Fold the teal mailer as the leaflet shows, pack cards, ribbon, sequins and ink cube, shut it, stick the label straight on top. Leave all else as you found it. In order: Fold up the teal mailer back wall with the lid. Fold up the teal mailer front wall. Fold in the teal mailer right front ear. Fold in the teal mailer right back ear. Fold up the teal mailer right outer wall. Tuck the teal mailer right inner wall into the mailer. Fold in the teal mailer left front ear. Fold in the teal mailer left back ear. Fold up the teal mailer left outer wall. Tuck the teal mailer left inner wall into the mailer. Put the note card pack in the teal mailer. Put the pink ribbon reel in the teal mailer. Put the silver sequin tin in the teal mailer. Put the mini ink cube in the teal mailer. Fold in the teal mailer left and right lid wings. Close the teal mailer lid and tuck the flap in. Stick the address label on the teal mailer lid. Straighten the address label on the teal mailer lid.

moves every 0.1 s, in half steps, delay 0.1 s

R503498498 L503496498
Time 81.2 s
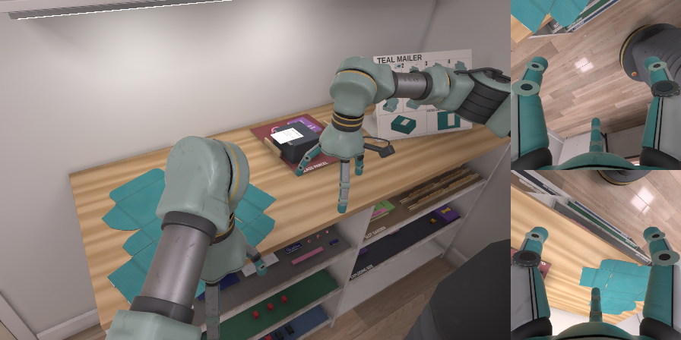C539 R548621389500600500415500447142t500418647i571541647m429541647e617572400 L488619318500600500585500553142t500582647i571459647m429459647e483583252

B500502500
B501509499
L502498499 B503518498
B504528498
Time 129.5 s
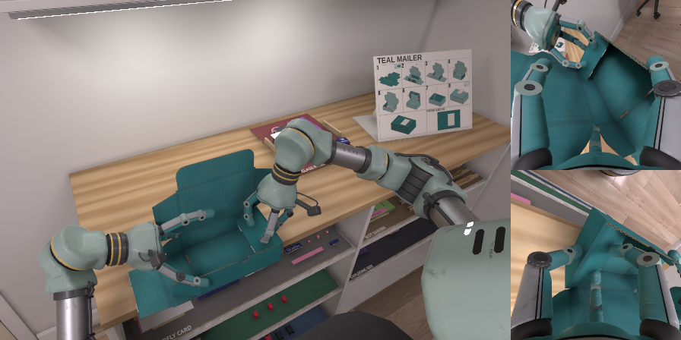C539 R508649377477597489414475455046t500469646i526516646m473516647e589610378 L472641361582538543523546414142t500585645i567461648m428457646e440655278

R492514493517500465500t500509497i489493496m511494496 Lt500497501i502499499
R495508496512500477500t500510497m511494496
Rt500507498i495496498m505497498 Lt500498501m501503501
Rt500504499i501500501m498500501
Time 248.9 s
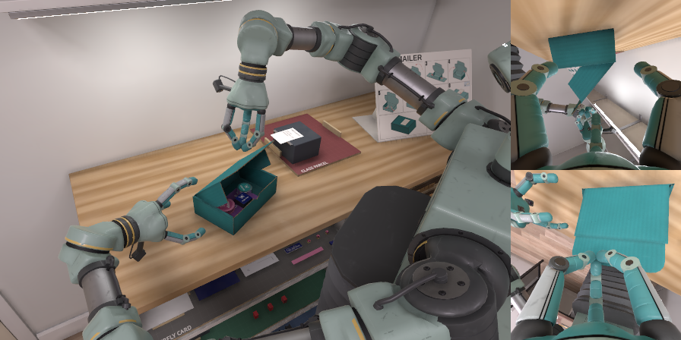C539 R494608405487596476590522537004t500490646i509505647m491505647e565565448 L462639386558529577420541544122t500569647i559466647m440466647e473620286

R472514463486500499500 L542500559496496456500
R488518466 L559500568
R503522473494500501500 L561498564
R513522479 L555496554
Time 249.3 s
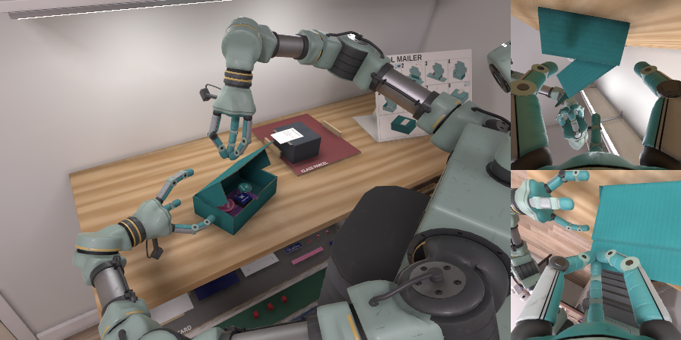C539 R488610399488594468591523535004t500490646i509505647m491505647e559569444 L466639394562514577434563541122t500569647i559466647m440466647e474626293

R519522485499500503500 L544496542500500500500
R522522485 L534496531
R522520485503500505500 L522496519
R521518488503500505500
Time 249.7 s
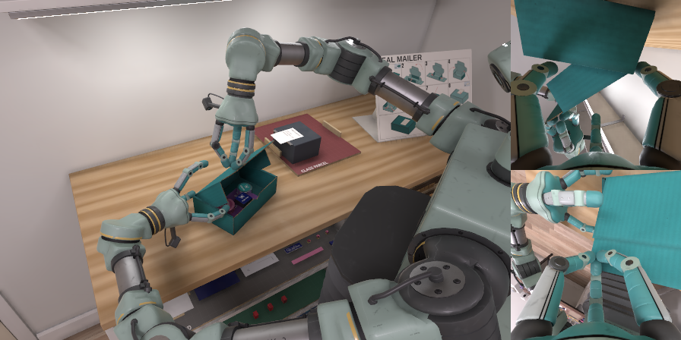C539 R490614396487594467590525535004t500490646i509505647m491505647e560572446 L473639401562514578434563541122t500569647i559466647m440466647e475628296

R516512491
hold
hold
hold
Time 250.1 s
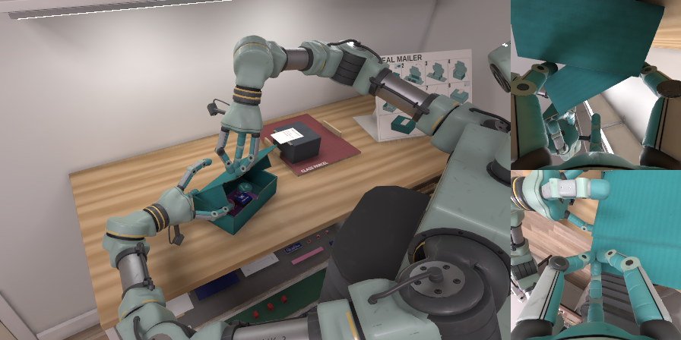C539 R492616394485594468590526536003t500490646i509505647m492505646e561573447 L475639403562514577434563541122t500569647i560466647m440466647e475628296

R504498500
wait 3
R504498500m499501500 L505496502
R505498502
hold
Li500499500
hold
Rm499501501
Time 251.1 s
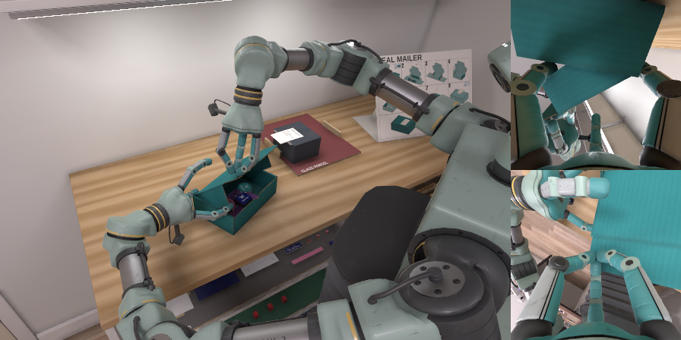C539 R492617394485594468590526536003t500490646i509505647m492505646e561574448 L475639403562514577434563541122t500569647i560465647m440466647e475628296

Li499500500
Lm515508502
Rm499501501 Lm518510502
Lm513507503
Lm511506502
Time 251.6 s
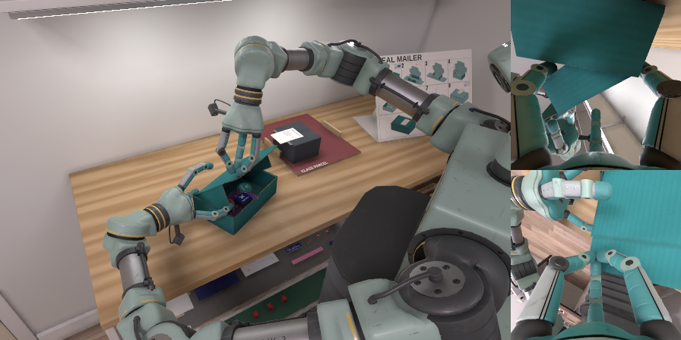C539 R492617394485594468590526536004t500490646i509505647m491505647e561574448 L475639403562514577434563541112t500569647i560465647m454473649e475628296

Lm511506502
Lm512507501
Lm512507500
Lm513507499
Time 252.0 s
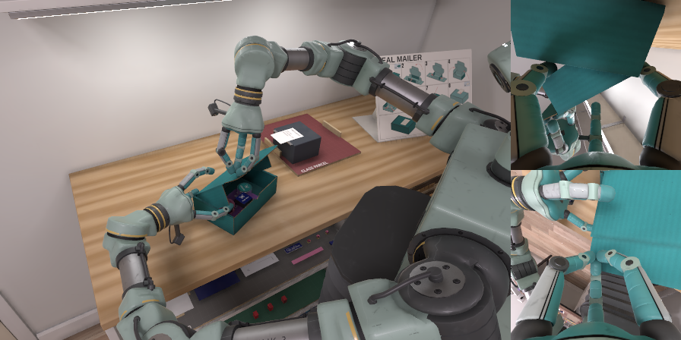C539 R492617394485594468590526536004t500490646i509505647m491505647e561574448 L475639403562514577434563541103t500569647i560465647m466480651e475628296

Lm513507499
Lm512507498
Lm512507498
Lm512507497
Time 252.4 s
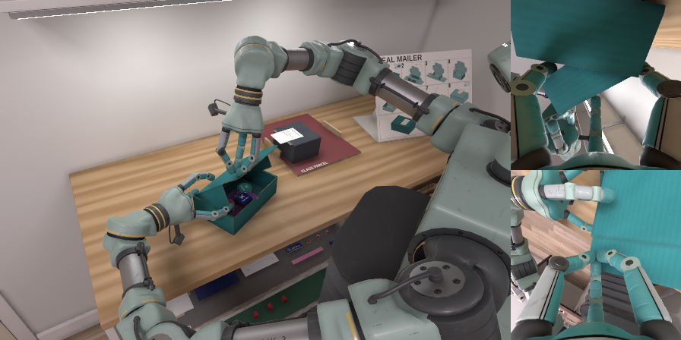C539 R492617394485594468590526536004t500490646i509505647m491505647e561574448 L475639403562514577434563541091t500569647i560465647m481489650e475628296

hold
hold
R512512493507500508500
R522526485512500516500
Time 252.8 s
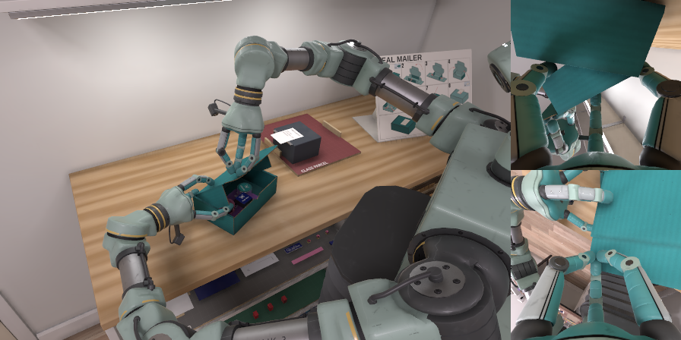C539 R492617394485594468590526536004t500490646i509505647m491505647e561574448 L475639403562514577434563541084t500569647i560465647m491494647e475628296

R529540482518500524500
R529546482521500529500
R524550486524500535500
R516554491526500538500m499503501
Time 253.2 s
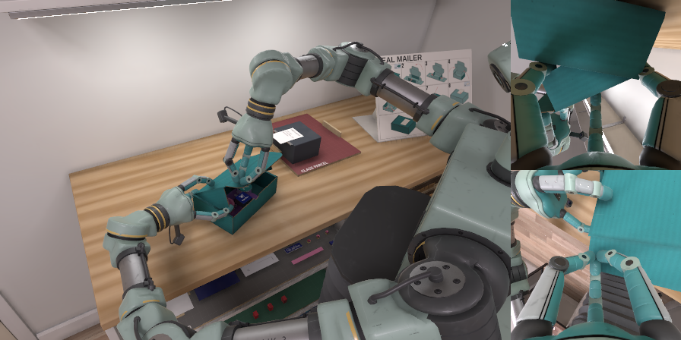C539 R495621392475594476587532538003t500490646i509505647m492504646e564575451 L475639403562514578434563541085t500569647i563467646m491494647e475628296

R507552496530500541500m499503501
R501548502532500544500i501502501 Li495498501
R494540506533500546500m499500500
R491534508530498545500i502504501m500499499
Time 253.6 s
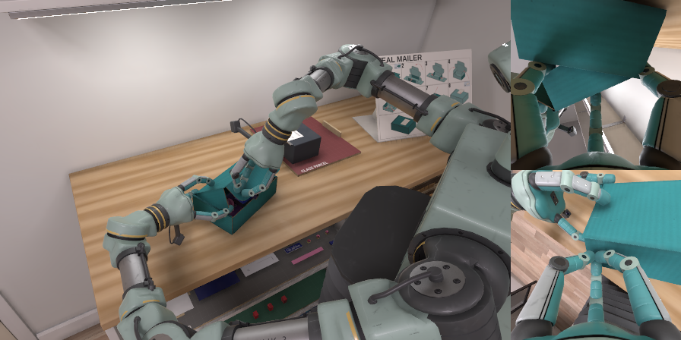C539 R496630392453588492577545545003t500490646i507503646m491506647e566577453 L475639403562514578434563542086t500570647i564467646m491494647e475628296

R491526508526498538500i503504502m501499500
R492520507521500529500i504504502
R494512506514500520500i504504502
Ri504504503
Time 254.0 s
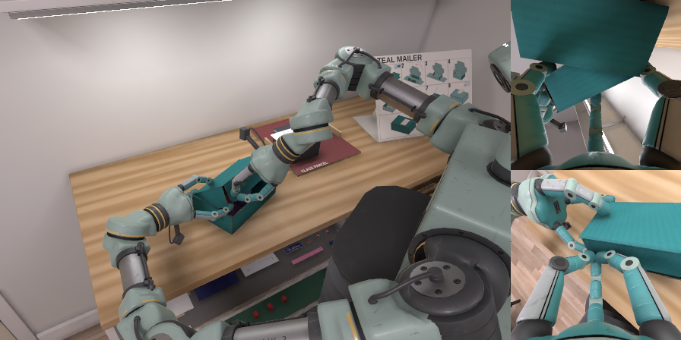C539 R494634393437578502567553552003t500490646i507504645m491505647e565579452 L475639403562513578434563542086t500571646i562466646m491494647e475628297

Ri505504503 Li498500500
Li499500500
hold
hold
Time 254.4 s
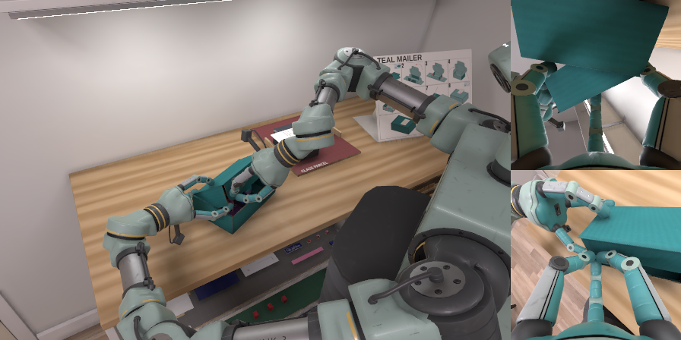C539 R493634394434575504565554553003t500490646i507505646m491505647e564579452 L475639403562513577434563541085t500571646i561465646m491495647e475628297

R501498502i505503502 L500496500495514503500t500497501
R500496504 L497496502490528506500
R498496505i505502503 L495494503484540509500
R497494506 L495494503483544510500
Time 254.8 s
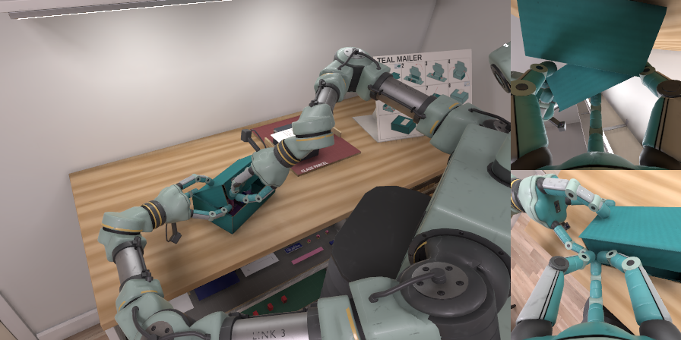C539 R493634394434575505565554553004t500490646i508506646m492505647e564579452 L474639403568517572437563545085t500570647i561465646m490495647e474626300

R498494505i505501502 L494494501481544511500
Ri505501502 L496492500483542510500m502501499
R501496502501500502500 L499494498491530512500m504502498
R503500501502500503500i505501502 L505496497499518514500m507502497
